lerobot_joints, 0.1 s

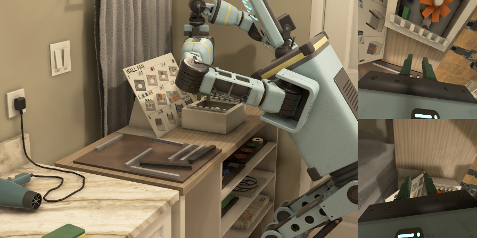R joints 155 29 -101 59 -69 107 -77, 611 -265 265, 1 0 -100, -96 -30 -1, 32. L joints 141 34 -84 113 110 -98 -2, 429 114 153, 0 -1 -100, -99 -10 0, 26. Torso joints 303. Base. Camera -333 2147 706, 38 -88 -28, -92 -39 0
{"right_j1.pos": 155.1, "right_j2.pos": 28.9, "right_j3.pos": -101.2, "right_j4.pos": 58.6, "right_j5.pos": -69.0, "right_j6.pos": 107.2, "right_j7.pos": -76.9, "right_grip.pos": 30, "left_j1.pos": 141.1, "left_j2.pos": 33.5, "left_j3.pos": -83.8, "left_j4.pos": 113.4, "left_j5.pos": 110.0, "left_j6.pos": -98.1, "left_j7.pos": -1.9, "left_grip.pos": 24, "t1.pos": 303.2, "forward.pos": 0.0, "left.pos": 0.0, "turn_left.pos": 0.0}

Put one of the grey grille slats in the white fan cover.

{"right_j1.pos": 155.1, "right_j2.pos": 28.9, "right_j3.pos": -101.3, "right_j4.pos": 58.5, "right_j5.pos": -69.0, "right_j6.pos": 107.2, "right_j7.pos": -77.0, "right_grip.pos": 30, "left_j1.pos": 139.3, "left_j2.pos": 42.8, "left_j3.pos": -82.6, "left_j4.pos": 117.6, "left_j5.pos": 109.3, "left_j6.pos": -100.2, "left_j7.pos": -8.9, "left_grip.pos": 24, "t1.pos": 303.2, "forward.pos": 0.0, "left.pos": -0.3, "turn_left.pos": 0.0}
